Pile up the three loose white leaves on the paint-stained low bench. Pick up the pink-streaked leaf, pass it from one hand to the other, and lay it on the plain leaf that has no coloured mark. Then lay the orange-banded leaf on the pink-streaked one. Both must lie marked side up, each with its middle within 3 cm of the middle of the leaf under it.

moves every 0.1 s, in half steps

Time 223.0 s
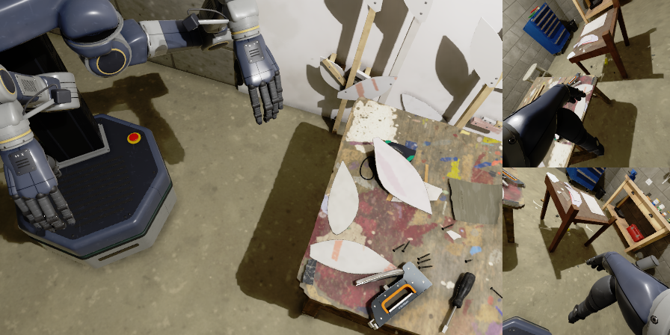C559 R406670333500600500541500409096t515488623i521606624m504606625r487607622l472604602e382675405 L500662389500600500459500591096t515512623i521394624m504394625r487393622l472396602e474671457

R499500501 L499498501
R497502500 L499502501
R497512500e500514500 L497512500e500514500
R497526500e500528500 L497524500e500528500
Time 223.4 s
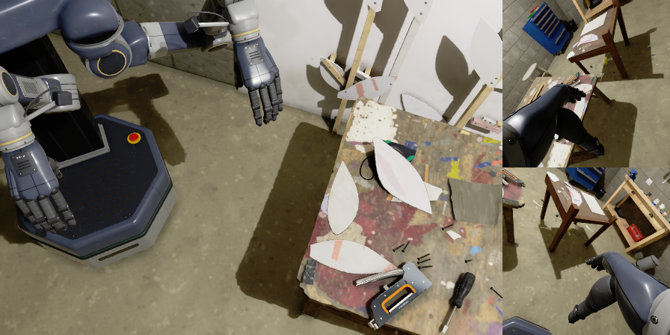C559 R406672333500600500541500409096t515488623i521606624m504606625r487607622l472604602e382676405 L499665389500600500459500591096t515512623i521394624m504394625r487393622l472396602e473673457

R499538501e499538501 L499536501e500540500
R499546501e496546501 L499546501e497548500
R499546501e497548500 L497546500e496548501
R499544501e497544500 L497542500e497544500
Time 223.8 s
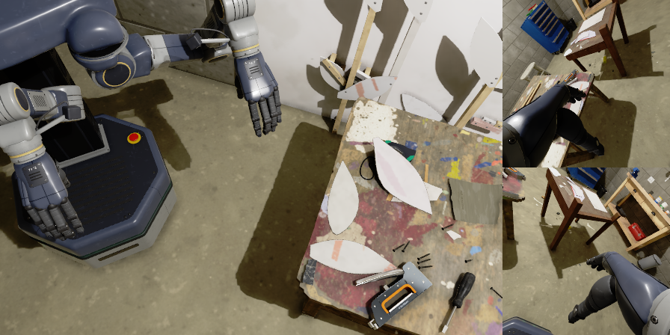C559 R406682333500600500541500409096t515488623i521606624m504606625r487607622l472604602e381686405 L499675389500600500459500591096t515512623i521394624m504394625r487393622l472396602e473682457

R497538500e500538500 L499536501e500540500
R497536500e501536501 L499536501e500538500
R500536500e500538500 L499536501e500540500
R500534500e500536500 L499534501e500538500
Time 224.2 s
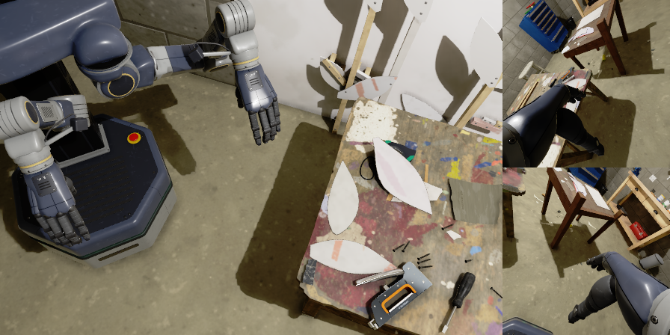C559 R406691333500600500541500409096t515488623i521606624m504606625r487607622l472604602e381695406 L500683389500600500459500591096t515512623i521394624m504394625r487393622l472396602e473691457

R499534501e500536500 L497534500e500536500
R499536501e500538500 L497534500e500536500
R499538501e500540500 L499536501e500538500
R497538500e500540500 L500538500e500540500
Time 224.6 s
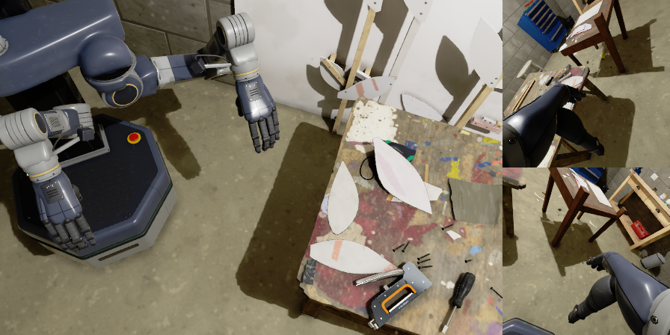C559 R406699333500600500541500409096t515488623i521606624m504606625r487607622l472604602e381703405 L499692389500600500459500591096t515512623i521394624m504394625r487393622l472396602e473700457

R497538500e500538500 L500538500e500540500
R497534500e503534500 L499532501e501536501
R499524501e506528500 L497524500e504528502
R499510501 L497510500e504514499
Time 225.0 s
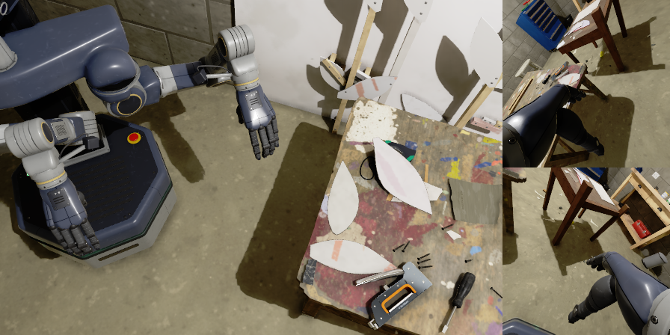C559 R406706333500600500541500409096t515488623i521606624m504606625r487607622l472604602e382711405 L500699389500600500459500591096t515512623i521394624m504394625r487393622l472396602e473707457

hold
hold
hold
hold
R510498496510506496500t500501501i500499501m500498500r500498500l500499501 L515506510492502491500t500499500i500501500m500502500r500502500l500501501
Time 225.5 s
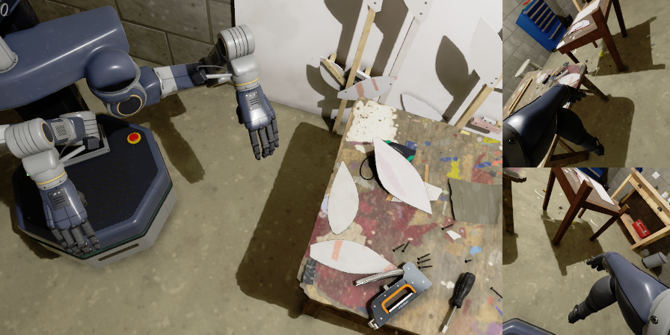C559 R406706333500600500541500409096t515488623i521606624m504606625r487607622l472604602e382711405 L499698389500600500459500591096t515512623i521394624m504394625r487393622l472396602e474707457

R520496492521514493500t500510501i500490501m500490500r500490500l500493504 L534512521483502483500t500490501i500510501m500510500r500510500l500507504
R526496492528518492500t500512501i500487501m500488500r500488500l500492504 L545518526478502477500t500489501i500513501m500512500r500512500l500508504
R526496492528518492500t500515501i500487500m500488500r500488500l501492504e523440489 L546518528478504474500t500485501i500514501m500512500r500512500l501508504e465580481
R526496489528518492500t500513500i500488500m500488500r500488500l501491504e518428496 L549518528477504473500t500487500i500512500m500512500r500512500l501509504e471586458
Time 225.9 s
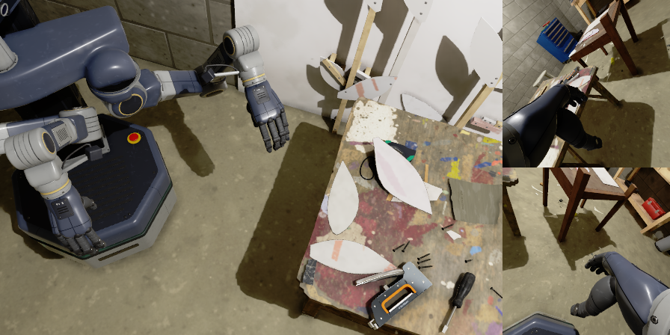C559 R412705332506598519530517406078t515500624i521592625m504594625r488594622l472596606e387701402 L509702394516598485463520591079t515500624i521408626m504406625r488405622l472404606e467721456

R527496491530518491500t500512500i500488500m500488500r500488500l500492503e516428493 L552520528477502473500t500488500i500511500m500512500r500512500l500508503e473580448
R526496492530518491500t500512500i500488500m500488500r500488500l500490502e516442482 L550522529478502474500t500488500i500511500m500512500r500512500l500510502e474570444
R524496491528518492500t500512500i500488500m500488500r500488500l500487500 L550522529478502474500t500488500i500512500m500512500r500512500l500513500e476560443
R526496492528518492500t500510500i500488500m500488500r500488500l500489500e515474464 L552522528478500474500t500490500i500512500m500512500r500512500l500511500e479550443
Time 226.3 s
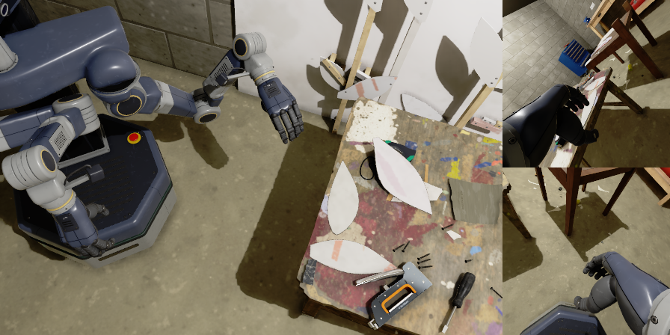C559 R418704330516590540518537409047t515516624i521577625m504579625r488579622l473583610e391688398 L522706399534588467471543585048t515485624i521422626m504421625r488421622l473417610e461737444

R526496492530518491500t500509500i500489500m500488500r500488500l500490500e514478462 L553522529477498473500t500491500i500512500m500512500r500512500l500510500e480542444
R526498492530518491500t500508500i500495500m500495500r500495500l500494500e511474465 L553524529478494474500t500491500i500506500m500507500r500505500l500511500e480536450
R526496492528518492500t500503500i500497500m500495500r500495500e511480462 L555524528478492474500t500496500i500505500m500505500r500505500l500504500
R524496493528518492500t500503500r500498500l500496500e509486463 L555524528478488474500t500497500m500503500r500503500l500504500
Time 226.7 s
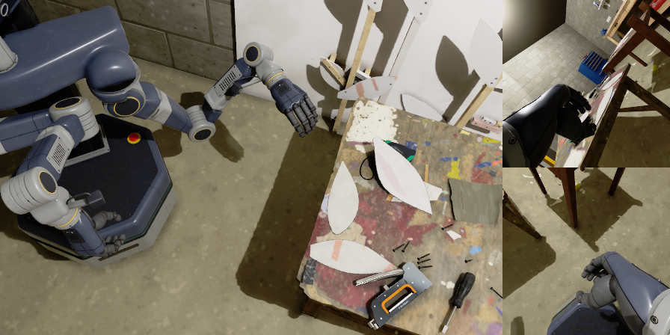C559 R425703329528578556509556418028t515525625i521568625m504569625r488569622l472573609e393683390 L535711405551573454478563575027t515475625i521433626m504432625r488431622l472430609e457745434

R524498493530518491500t500505498i500496499m500497499l500496500e508488465 L555522528478484477500t500498499i500503499m500501499r500503500l500502500
R524498493530518491500t500502500i500499500m500499500l500497500e506488466 L555522528479482478500t501489497i500506498m500503499
R526498492528518492500t501507498i500496499m500498499e505488468 L556524524479482478500t500497500i500501500m500501500
R526498492528518492500t501512497i500493498m500496499e503488472 L560522517479480478500t501491498i500504499m500503500
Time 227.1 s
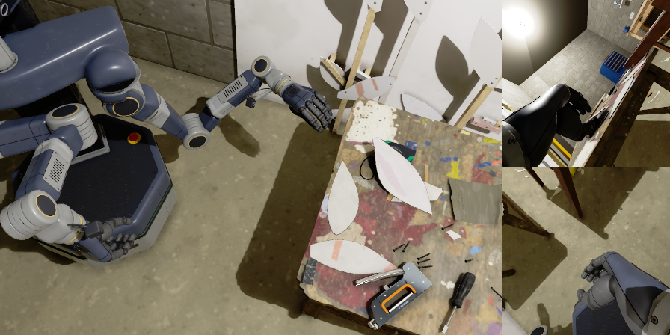C559 R431702328541561567502573432021t515529624i521565625m504566625r488567622l472569609e395680382 L548716411568554451482577561016t516468623i521438624m504435625r488434622l472432609e452748429

R524498493530518491500t500498500i500501500m500501500e503492469 L566520511479480478500t501486496i500507498m500505499
R524498496530518491500t499494502i500504501m500502501 L569518497483482480500t499504501i500497500m500499500
R526500495528518492500 L571514482488482484500
R526498495528518492500e500494480 L569506470490484487500i500493502
